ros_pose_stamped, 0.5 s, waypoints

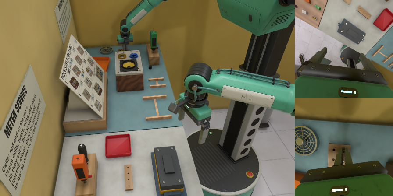R 335 -826 27, -3 -25 -97, -99 11 0, 8. L 550 289 334, 0 0 -100, 0 -100 0, 110. Base. Camera 938 737 963, -34 -68 -65, -89 46 -1
right_pose: {position: {x: 0.3352, y: -0.8258, z: 0.0272}, orientation: {x: 0.662, y: -0.738, z: 0.086, w: 0.096}}
right_gripper: {position: 0.0081}
left_pose: {position: {x: 0.5495, y: 0.2893, z: 0.3336}, orientation: {x: -1.000, y: 0.000, z: 0.001, w: 0.000}}
left_gripper: {position: 0.1100}
base: {forward: 0.0000, left: 0.0000, turn_left: 0.000}

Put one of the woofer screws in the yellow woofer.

right_pose: {position: {x: 0.3355, y: -0.8257, z: 0.0492}, orientation: {x: 0.662, y: -0.738, z: 0.087, w: 0.096}}
right_gripper: {position: 0.0000}
left_pose: {position: {x: 0.5497, y: 0.2893, z: 0.3335}, orientation: {x: -1.000, y: 0.000, z: 0.001, w: -0.001}}
base: {forward: -0.0001, left: 0.0001, turn_left: 0.000}
